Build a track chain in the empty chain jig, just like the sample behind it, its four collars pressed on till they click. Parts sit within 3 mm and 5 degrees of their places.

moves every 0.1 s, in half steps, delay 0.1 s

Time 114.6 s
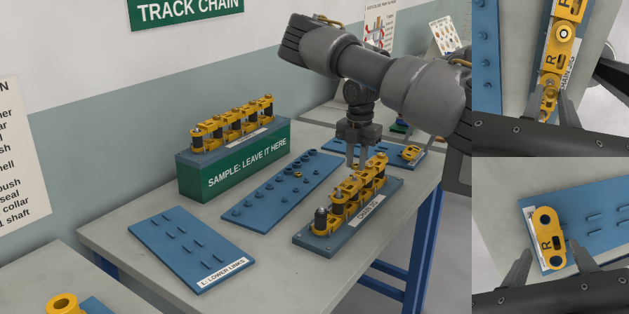C525 R650655589478596517423473558062e720560582 L577633511500600500576500436025e535540473

R496512502498500498500 L498512500
R492526504 L498524500498500500500
R490536506498500498500e480512511 L498534500
R492534508 L500534500
R496524504 L500528500
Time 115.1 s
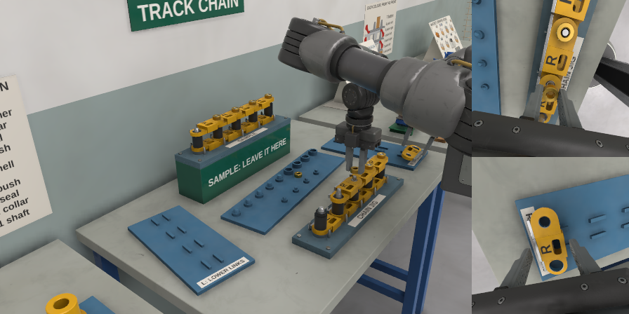C525 R648659590479597515423474559062e716562584 L577638511500600499577499436025e536544474

R498512502500500500460 L502522498
R498502498500500500460 L500514498
R498500500500500500460 L500510498500500502510
R498500500500500502490 L498504500500500502508
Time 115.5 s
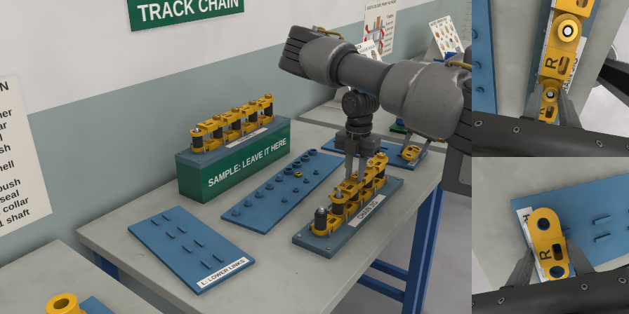C525 R648662590479597515423474559050e715562585 L577642511500600499576499436025e536547475

R498500500500500502490
R498500500500500500490
L500498500
L500486500
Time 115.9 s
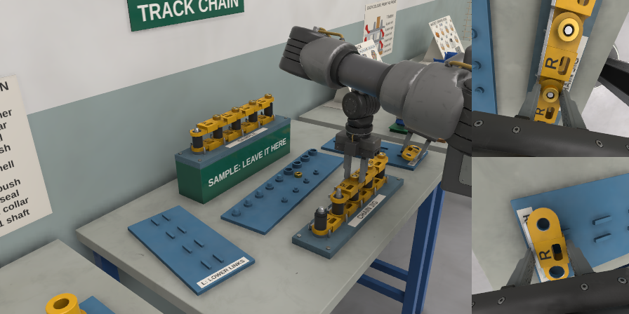C525 R648662590480597515423475559050e715562585 L577642511499600499576500436033e536547475

L500474500
L500474500
L500484500500500498481
L500490500
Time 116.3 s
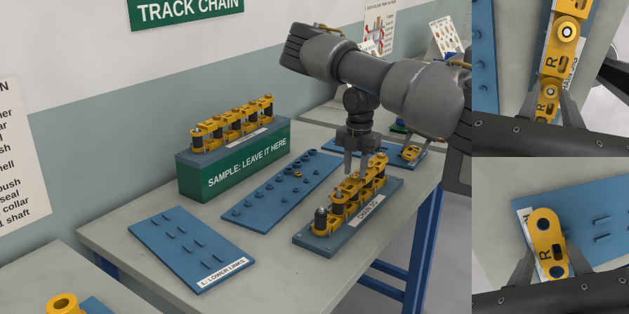C525 R648662590479597515423474559050e715562585 L577638511499600499576500436033e536544475

L498492500
L498498500
L498506500
L500514500
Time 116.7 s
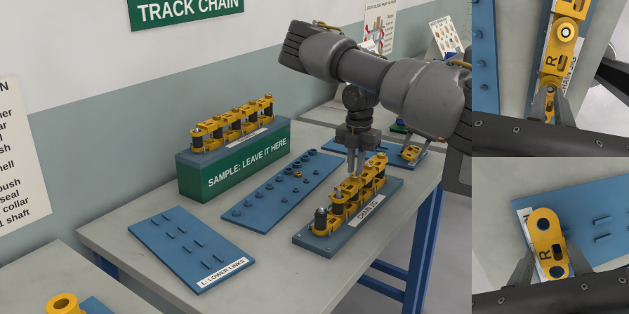C525 R648662590479597515423474559050e715562585 L577637511500600499576500436014e535544474

L500518500e508506506
L500520500
L498520498
L498524498
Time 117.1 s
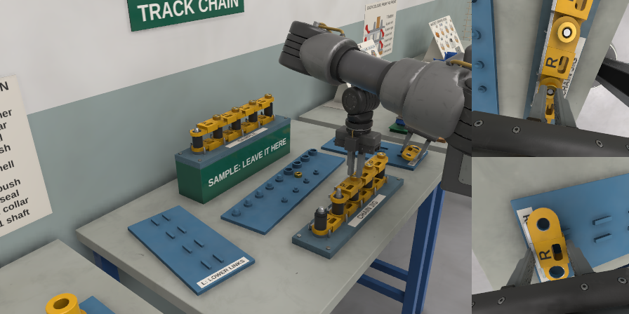C525 R648662590479597515423474559050e715562585 L577639511500600499577500436014e536544475

L498526498
L498526498
hold
hold
R502484500 L498512498
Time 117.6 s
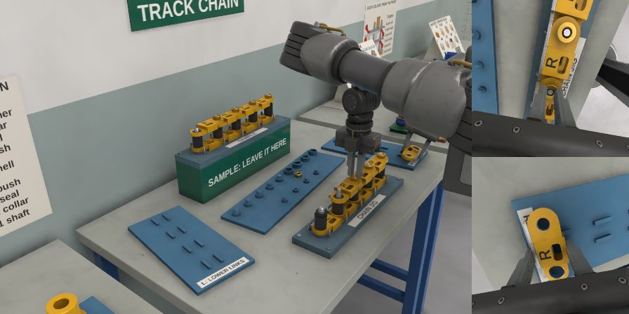C525 R648662590479597515423474559050e715562585 L577640511500600500577500436014e536545475

R502466498 L496498496
R492430494498508502500 L492484490
R477404481496516502500 L483468479500500502540
R451390464492534504500 L463462455500500502540
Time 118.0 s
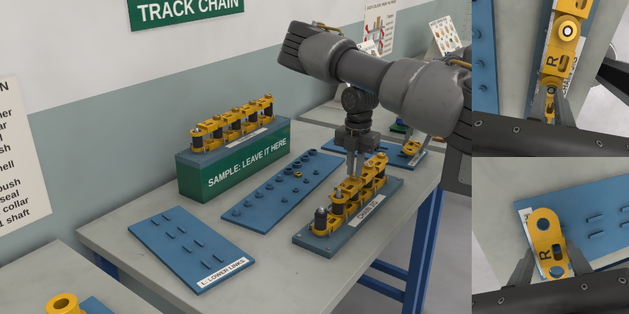C525 R647652589479597515426475563050e718560584 L576637510500600499576500436014e534543473

R428396448488552504500 L440464428500500500540
R406414435484568504500 L423470410500500498540
R392430427482576505500e342438547 L413472401500500498529e419468401
R388446419482582505500e321422534 L411476397
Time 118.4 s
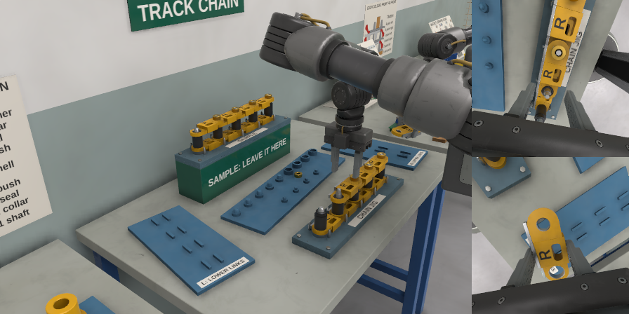C525 R632635578482598513458481588050e697552592 L563631495500600500576500436063e521537459

R393456413482586505500e313420516 L415476395
R397466407482588503500e310432498 L417478395
R397472403482590503500e317446480 L415478395
R397480401482590503500e325458465 L413480397
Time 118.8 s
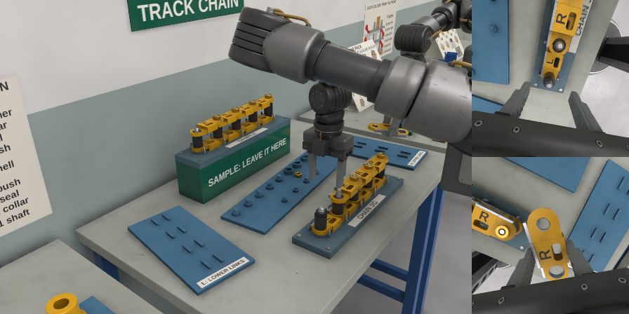C525 R612629561487599510513491599050e662539593 L546626476500600500576500435064e508533436

R397484399484592504500e333466451 L413480397500500500500
R401490397484594504500e342474439 L413482397e472476357
R405492393486592504500e352484431 L415482397e486476358
R409496389486592502500e364492424 L421482404e494482364
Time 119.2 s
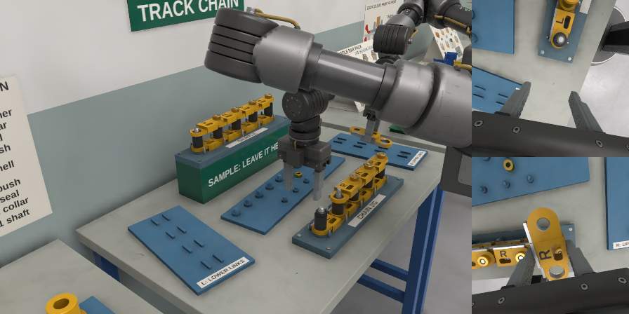C525 R592627542490599507568501574050e631534582 L529623456500600500576500435064e501529408

R413500389488592500500e373494414 L429482412
R413502387488594500500e381482400 L444486434
R416506385490594500500e391488397 L463490457
R420508383490592500500e401508395 L483496479
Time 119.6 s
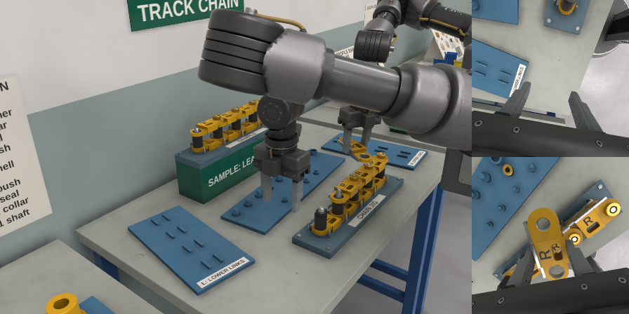C525 R575628521495600505598504521050e607532564 L518620443500600500576500435064e501529389

R426512382492590500500e411526399
R430514382492590498500e419534397
R434518382492588498500e427536394
R441520392494578498500
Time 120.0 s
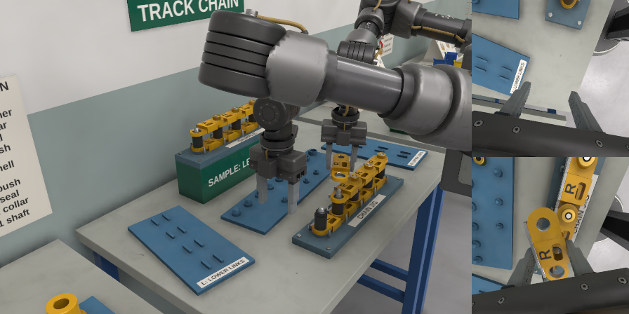C525 R561631498499600502593502463050e591538545 L517620442500600500576500435064e501529388

R453524408496566498500 L500500498
R472524441498542498500
R487520474498520500500
R498512496500506502500
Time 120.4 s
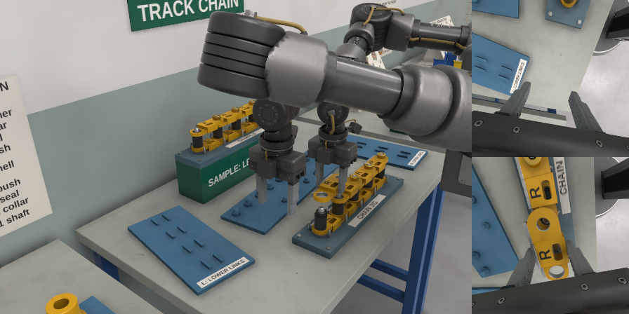C525 R555636485501600500577499436050e584544533 L517620442500600500576500435064e501529388

hold
hold
hold
hold
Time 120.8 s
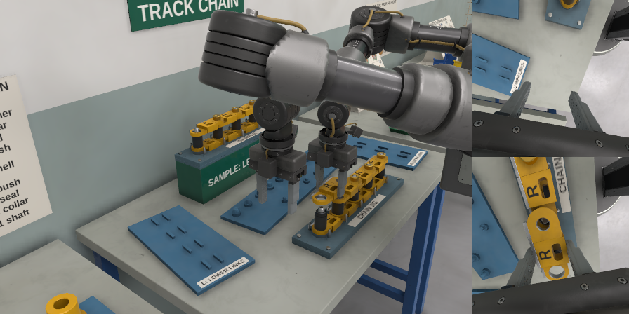C525 R555637485500600500576500435050e584545533 L517620442500600500576500435064e501529388

hold
hold
R502496502 L504498502
hold
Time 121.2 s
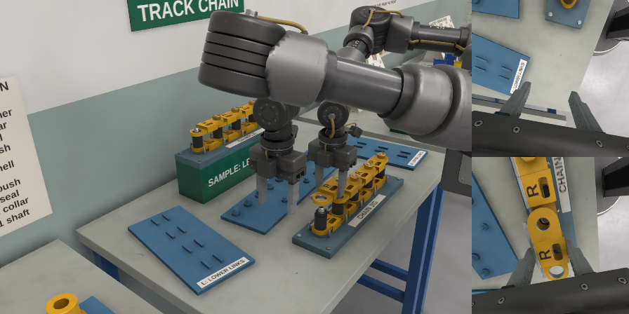C525 R555637485500600500576500435050e584545533 L517620442500600500576500436064e501529388

R502496500
hold
hold
R502506500
R502518500
